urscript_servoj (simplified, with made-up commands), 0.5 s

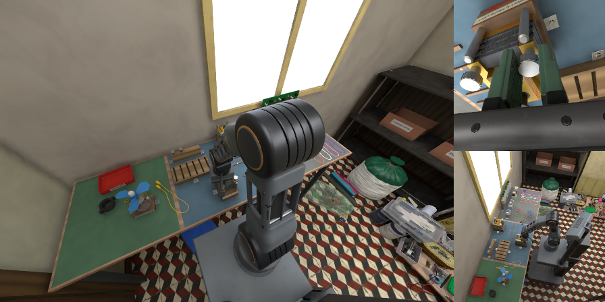R joints -2 6 141 0 33 -167, 340 9 156, -1 0 -100, 21 98 0, 20. Torso joints 517. Base. Camera 11 134 763, 61 -27 -75, -41 -91 0
servoj([-0.0292, 0.1106, 2.4640, 0.0075, 0.5761, -2.9082])
rq_move(201)
set_torso([0.517])
set_base([0.000, 0.000, 0.0000])

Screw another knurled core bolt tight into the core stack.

servoj([-0.0329, 0.1148, 2.4660, -0.0029, 0.5686, -2.2409])
rq_move(211)
set_base([0.000, 0.000, 0.0001])
